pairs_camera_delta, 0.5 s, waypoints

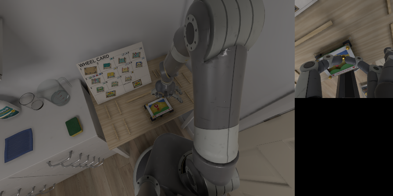R 102 -10 880, 0 46 89, 100 6 -3, 5, tips 0 -16 158, 30 116 164, 0 13 160, -30 116 164. Base. Head 20 62. Camera 860, 0 -47 -88

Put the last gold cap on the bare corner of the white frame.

position x=+53 y=+58 z=-24 rotation rx=-0.3 ry=+0.3 rz=-0.1 grip=-4 thumb thumb_x=+0 thumb_y=+1 thumb_z=-1 index index_x=+0 index_y=+0 index_z=+0 middle middle_x=+0 middle_y=-2 middle_z=-1 ring ring_x=+0 ring_y=+0 ring_z=+0 | base forward=+0 left=+0 turn_left=+0.0
